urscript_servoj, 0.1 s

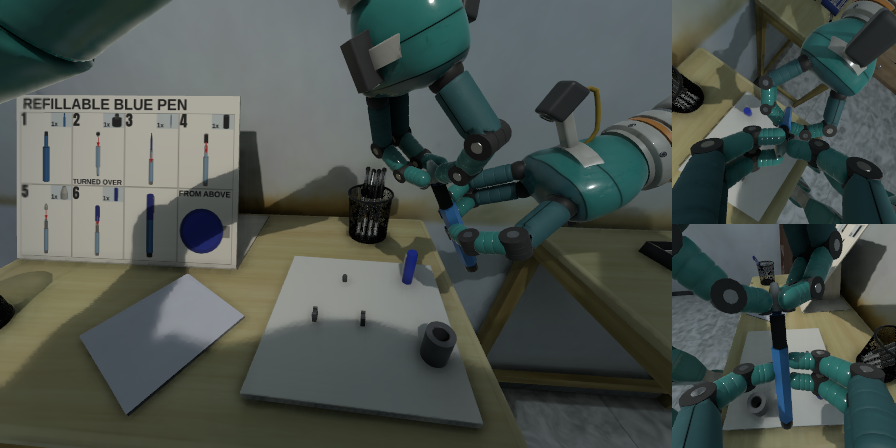R joints 102 66 -123 107 20 28 141, 424 -83 158, 2 85 -52, 100 -2 1, 9, tips 0 -15 130, 12 11 129, -12 11 130. L joints 71 28 -45 107 70 -89 116, 419 -65 212, 8 -44 -89, -82 -53 19, 0, tips 0 10 129, 12 -7 130, -12 -8 131. Torso joints 472. Base. Head 6 32. Camera 197 9 296, 85 9 -52, 10 -99 0
servoj([1.7885, 1.1557, -2.1528, 1.8754, 0.3474, 0.4905, 2.4580]) # right
rq_move(237) # right
set_thumb([0.000, -0.015, 0.130]) # right
set_index([0.012, 0.011, 0.129]) # right
set_middle([-0.012, 0.011, 0.130]) # right
servoj([1.2437, 0.4900, -0.7818, 1.8686, 1.2214, -1.5535, 2.0189]) # left
rq_move(254) # left
set_thumb([0.000, 0.010, 0.129]) # left
set_index([0.012, -0.007, 0.130]) # left
set_middle([-0.012, -0.008, 0.131]) # left
set_torso([0.472])
set_base([0.000, 0.000, 0.0000])
set_head([0.1007, 0.5504])

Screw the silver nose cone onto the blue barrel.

servoj([1.7893, 1.1552, -2.1533, 1.8752, 0.3476, 0.4907, 2.4593]) # right
rq_move(255) # right
set_thumb([0.000, -0.006, 0.125]) # right
set_index([0.012, 0.003, 0.125]) # right
set_middle([-0.012, 0.005, 0.127]) # right
servoj([1.2505, 0.5554, -0.8298, 1.9097, 1.2434, -1.4475, 1.5206]) # left
rq_move(255) # left
set_thumb([0.000, 0.009, 0.128]) # left
set_index([0.012, -0.006, 0.130]) # left
set_middle([-0.012, -0.005, 0.130]) # left
